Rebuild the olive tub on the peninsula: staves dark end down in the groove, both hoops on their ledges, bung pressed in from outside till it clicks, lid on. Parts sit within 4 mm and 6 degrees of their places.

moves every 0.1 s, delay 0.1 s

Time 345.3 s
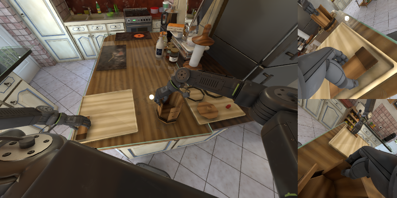C552 R516619333500600499401500487003t512531605i520546606m505548605r492536547l482535543e587559285 L399649308500600500402500480049t513493604i518431605m503431605r490430602l477435591e375545263 E518552

Rt500499500i500502500m500502500 L515467514
R502495498t500499500i500503500m500503500 L526460525
R502488498t500498500i500503500m500503500 L534459533502501501500
R501477499500501500500t500493499i499509499m500508500r500500502l500500502 L540462537506502502500
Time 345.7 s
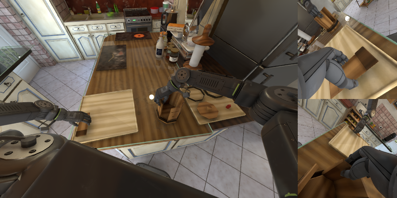C552 R516618333500600499401500487007t512529605i520548607m505550605r492536547l482535543e587558285 L403640312500600500402500480049t513493604i518431605m503431605r490430602l477435591e375542261 E518552

R500466499t500492499i500509499m500508500r500499503l500499503e502479500 L544465538513503505500
R499459502500506500500i500507499m500505500r500498504l501497504e503474499 L546467537518504507500e501497506
R499457506500513500500r500499505l501499504e504472498 L547468536522505509500e503496512
R499458510500520501500r500500503l500500503e504473497 L548469536523506508500
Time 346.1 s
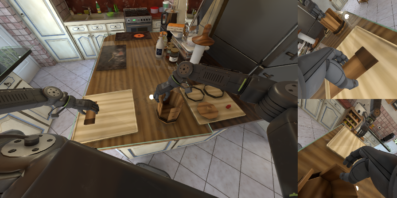C552 R516609333500600499401500489023t512522604i520557605m505558605r492534550l482533546e588553284 L416629325494599511402496483049t513493604i518431605m503431605r490430602l477435591e375540263 E518552

R498459514499524501500t501500500r500501503l500500502e502473497 L550470535524506508500
R498461516499525501500r500500502e499470497 L552472535524506507500
R498461516499525501500i500499500l500500501 L553473534524506506500
R498461516500525501500l500500501 L553474532524505505500
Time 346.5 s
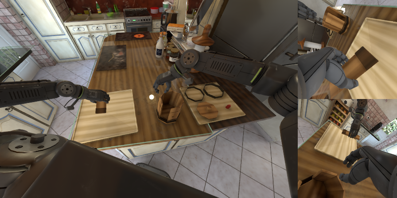C552 R515596338499600498401500514025t513521604i520558605m505558605r492534554l482533549e589544284 L431620338486592536401490488049t513493604i518432605m503431605r490430602l477435591e376540269 E518552

R498461516500525501500 L554475531525505504500
R497461517500525501500 L556475529525504504500
R498462517500526501500 L557476528525503504500
R497462518500526501500e486467496 L558477526525502503500
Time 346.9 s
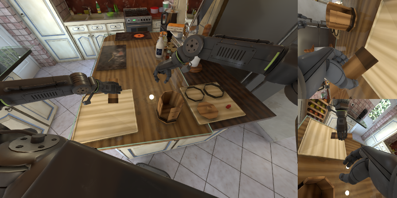C552 R514583343498600497409499541024t513521604i520557605m505558605r492534555l482533550e587533282 L449611350484578560401487491049t513493604i518432605m503431605r490430602l477435591e378550278 E518552

R497463519500526501500e482466496 L559479523526502503500
R497463520500525501500e478468497 L559480520526502502500
R496465521499525501500 L558482516526502502500
R496468523499525501500 L557484513526501502500
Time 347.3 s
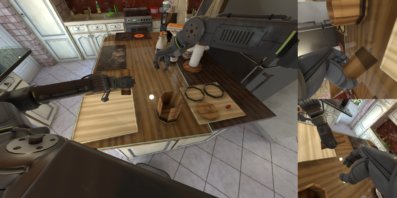C552 R513571350496600497425499566024t513521604i520557605m505558605r492534555l482533550e582522281 L468604359483558580401486490049t513493604i518432605m503431605r490430602l477435591e386566290 E518552

R494473525500525501500 L556486511525500502500
R493480526500526500500 L555487509525499502500
R491489528500526500500 L554488508526499502500
R490498528500526500500 L552489506526498502500e551539517
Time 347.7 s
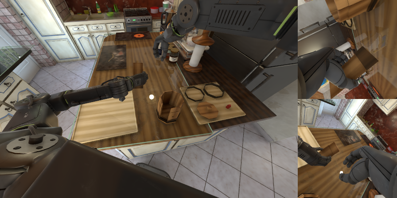C552 R511562359494600497447499585024t513521604i520557605m505558605r492534555l482533550e572515281 L486598364483533593402488486049t513493604i518432605m503431605r490430602l477435591e400582300 E518552

R490506526500525500500e465508512 L551490505526498501500
R492509519500521500500e474511511 L542491503522498501500
R496509511501514500500e485512509 L529494501515498501500
R499506504501508500500e493508505
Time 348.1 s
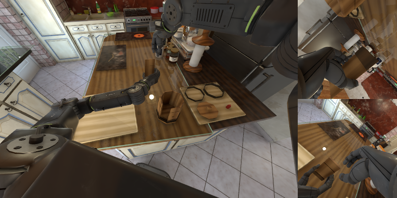C552 R508562368494600498473501596024t513521604i520557605m505558605r492534555l482533550e561516284 L502593367480506598402492481049t513493604i518432605m503431605r490430602l477435591e416594305 E518552

L507499498
hold
L501500498
hold
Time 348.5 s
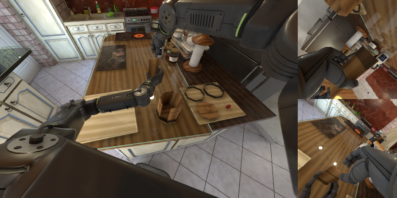C552 R507564369493600499480500598024t513521604i520557605m505558605r492534555l482533550e559517285 L505592367479500598402493479049t513493604i518432605m503431605r490430602l477435591e420596305 E518552

hold
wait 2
R501499497
hold
hold
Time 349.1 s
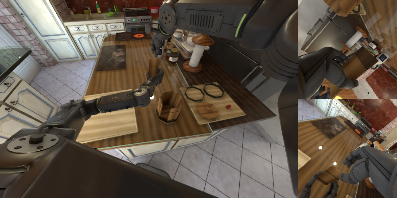C552 R507564369493600499480500598024t513521604i520557605m505558605r492534555l482533550e559517285 L505593367479500598402493479049t513493604i518432605m503431605r490430602l477435591e420596305 E518552

hold
R499510498499499499500
R497522498e500519510 Lt499488499i500507500m501504499r499502500
R496531498498499499500e502525511
R497532498498499499500e503527511
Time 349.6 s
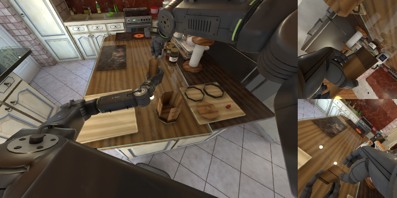C552 R506568369495600498479501598024t513521604i520557605m505558605r492534555l482533550e559519286 L505593367479500598402493479049t513493604i518431605m503431605r489430602l477435591e420596305 E518552

R498527498e503523509
R499519498e503518506
R500511497
hold
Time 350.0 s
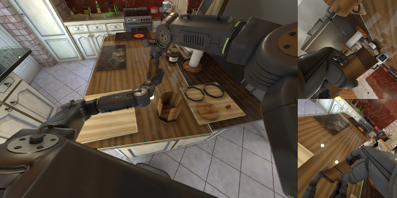C552 R505577369495600496478503598024t513521604i520557605m505558605r492534555l482533550e561526289 L505593367479500598402493479049t512493604i518432605m504431605r489430602l477435591e420596305 E518552

hold
Rt500502500i500497500m500497500
Rt500505500i500495500m500494500
Ri500495500
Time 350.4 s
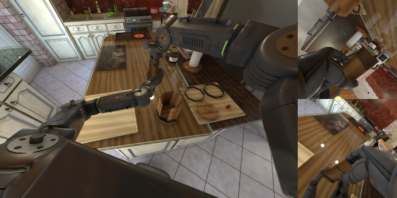C552 R505578369495600496478503598021t513522604i520556605m505556606r492534555l482533550e561527290 L505593367479500598402493479049t512493604i518432605m504431605r489430602l477435591e420596305 E518552

Rt500504500i500495500m500494500
Rt500504500i500495500m500494500
Rt500504500i500495500m500494500
Rt500504500i500494500m500494500
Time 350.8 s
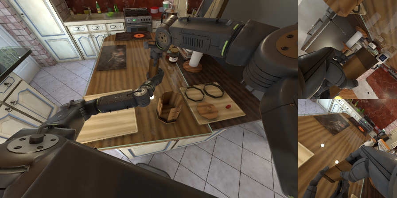C552 R505578369495600496478503598009t513527604i520549606m505548606r492534555l482533550e561527289 L505593367479500598402493479049t512493604i518432605m504431605r489430602l477435591e420596305 E518552

Rt500504500i500494500m500494500
Rt500501500i500496500m500498499
Rt500506498i499498499m499497498
Rt501512496i499497498m499496497r500500498l501500498
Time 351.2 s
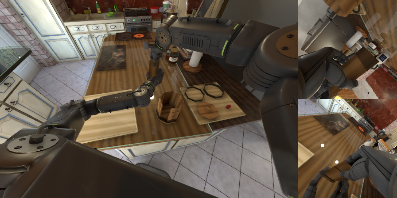C552 R505578369495600496478503598005t513527605i520545606m506545606r492534555l482533550e561527289 L505593367479500598402493479049t512493604i518432605m504431605r488430602l477435591e420597305 E518552

Rt501514495i498496497m499495497
Rm500494497r500500498 Lt500491500i500505500m500503499
Ri499494498m500493497r500500498l500500498 Lt500497500i500502500m500501500r500501500
Rr500500498 Lt500501500i500499500m500499500r500499500l500499500
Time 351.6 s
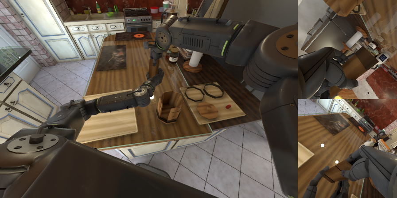C552 R505578369495600496478503598003t513530604i519546605m505545606r492534553l483533548e561527289 L505593367479500598402493479049t512493604i518432605m504431605r488430602l477435591e420596305 E518552

Ri499493498r500500498l500500498 Lt500501500i500498500r500498500l500498500
Lt500501500i500498500m500498500r500497500l500497500
Rr500500498l501501498 Lt500502500i500497500m500497500r500497500l500497500
Lt500506500i500493500m500493500r500494500l500492500
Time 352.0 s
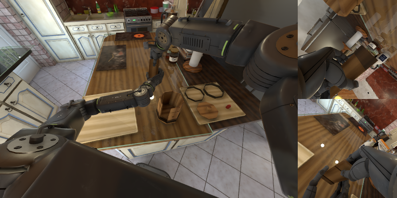C552 R505578369495600496478503598003t513530604i520545606m506545606r492534551l482533546e561527289 L505593367479500598402493479053t512495604i518430605m504429605r488428602l477433591e420596305 E518552

Lt500507500i500491500m500492500r501493500l500489499
Rr499501498l500500499 Lt500505500
Lt500502500i499497500
L501499496l500497499
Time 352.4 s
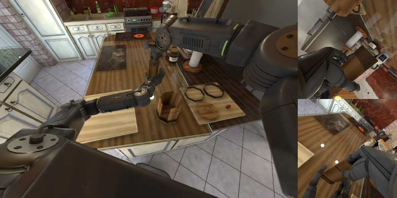C552 R505578369495600496478503598003t513530604i520545606m506545606r492534549l483534544e561527289 L505593367479500598402493479068t512501604i518421605m504421605r489421602l477422590e420596305 E518552

Rr500501499l500501499 L504499483m500499500
L506499470499501499500
L501504464493501496500
L492509467487501492500
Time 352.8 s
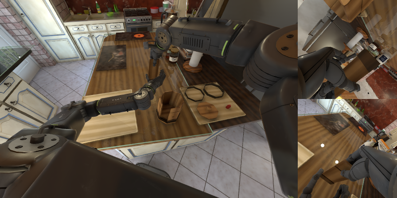C552 R505578369495600496478503598003t513530604i520545606m506545606r492535548l482535543e561527289 L506593361480501598402493480068t512501604i517420605m504421605r489420602l477419589e420598304 E518552

L482514474482501489500
L477518480479501488500
L474520486478500488500
R501499499 L473521489478500489500
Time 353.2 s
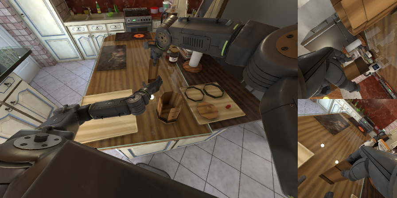C552 R505578369495600496478503598003t513530604i520545606m506545606r492535547l482535543e561527290 L501599353482523596402501482068t512501604i517420605m504420605r489420602l477419589e414598300 E518552

L473522491478499489500
L472522493478499490500
L471521495477498491500
R501501497 L470520497477498491500
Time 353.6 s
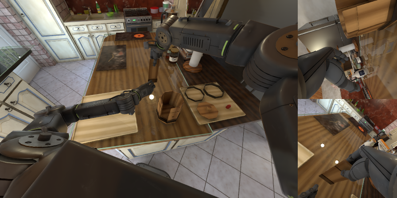C552 R506578369495600496478503598003t513530604i520545606m506545606r492535547l482535543e561527290 L492607351486548587402508480068t512501604i517420605m504420605r489420602l477419589e403593295 E518552

R500508491499503500500e503505501 L469518500477498492500
R500518483497508501500e508508501 L467516502477497492500
R497528468495514501500e513511501 L465510505477496493500
R495535455494518501500 L465502506477496493500
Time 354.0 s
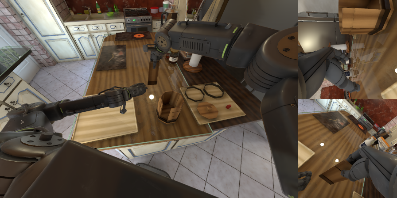C552 R505582366495600494483505598003t513530604i520545606m506545606r492535547l482535543e563528290 L481614351490570571404511475068t512501604i517420605m504420605r489420602l477419589e394584291 E518552

R494535443494521501500 L466492507477495493500
R495533436495522500500 L469483506477494493500
R501530432496522499500 L473475505477493493500
R508528432497522497500e504486494 L478471504478493494500
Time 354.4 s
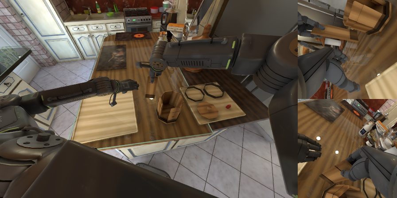C552 R503593348492599490506510599003t513530604i520545606m506545606r492535547l482535543e567528289 L470612352492587549406511466068t512501604i517420605m504420605r489420602l477419589e387571289 E518552

R519528436498522496500 L482469502478492494500
R527527442500522495500e503486494 L485470500477492494500
R535527452502522495500e502490495 L487470498477491494500
R539526463504522494500e501494497 L489471498478491494500
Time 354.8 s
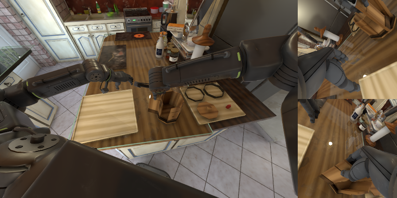C552 R509603328493599491531510594003t513530604i520545606m506545606r492535547l482535543e569524287 L464603353495597525411507456068t512501604i517420605m504420605r489420602l477419589e385564289 E518552

R537524477506521494500 L491475497480491495500
R531521488506518494500 L493480497484492496500
R520515495504512495500 L496487498490495497500
L498493498495497499500
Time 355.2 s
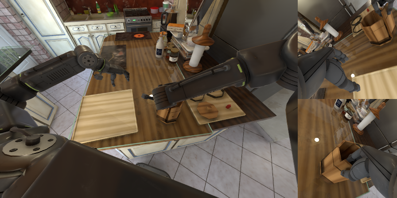C552 R520611321498600499552502585003t513530604i520545606m506545606r492535547l482535543e570523286 L460595352500600503416501446068t512501604i517420605m504420605r489420602l477419589e385562290 E518552

L500497498
hold
hold
hold
hold
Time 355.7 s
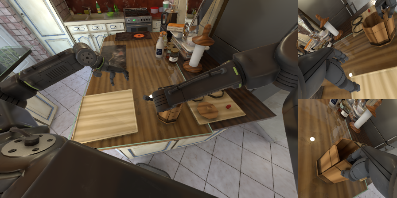C552 R522612321500600500555500584003t513530604i520545606m506545606r492535547l482535543e569524287 L460594352500600500417500445068t512501604i517420605m504420605r489420602l477419589e386562291 E518552

hold
L501500499
R501499499
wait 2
R503502503
R505504506500500499500
R506505508
